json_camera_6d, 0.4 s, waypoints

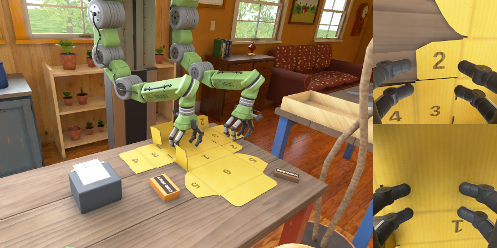R -1 91 1033, -1 89 45, 80 -26 54, 59, tips 19 -37 138, 18 38 138, -18 38 138, -18 -38 138. L 217 59 1102, -21 93 30, -77 4 -64, 55, tips 18 35 135, 18 -36 136, -18 -36 136, -18 35 135. Base. Camera 538, 7 -91 -41
{"right": {"position": [-0.001, 0.091, 1.033], "rotation": [-0.603, -0.366, 0.708, 0.797, -0.261, 0.544], "gripper": 0.059, "thumb": [0.019, -0.037, 0.138], "index": [0.018, 0.038, 0.138], "middle": [-0.018, 0.038, 0.138], "ring": [-0.018, -0.038, 0.138]}, "left": {"position": [0.217, 0.059, 1.102], "rotation": [0.606, 0.368, -0.705, -0.767, 0.036, -0.641], "gripper": 0.055, "thumb": [0.018, 0.035, 0.135], "index": [0.018, -0.036, 0.136], "middle": [-0.018, -0.036, 0.136], "ring": [-0.018, 0.035, 0.135]}, "base": [0.000, 0.000, 0.000]}

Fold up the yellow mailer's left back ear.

{"right": {"position": [-0.009, 0.082, 1.035], "rotation": [-0.602, -0.371, 0.707, 0.796, -0.209, 0.568], "gripper": 0.067, "thumb": [0.019, -0.042, 0.143], "index": [0.018, 0.041, 0.143], "middle": [-0.018, 0.042, 0.143], "ring": [-0.018, -0.042, 0.143]}, "left": {"position": [0.220, 0.076, 1.111], "rotation": [0.607, 0.367, -0.705, -0.765, 0.031, -0.643], "gripper": 0.048, "thumb": [0.018, 0.032, 0.131], "index": [0.018, -0.032, 0.131], "middle": [-0.018, -0.032, 0.131], "ring": [-0.018, 0.032, 0.130]}, "base": [0.000, 0.000, 0.000]}
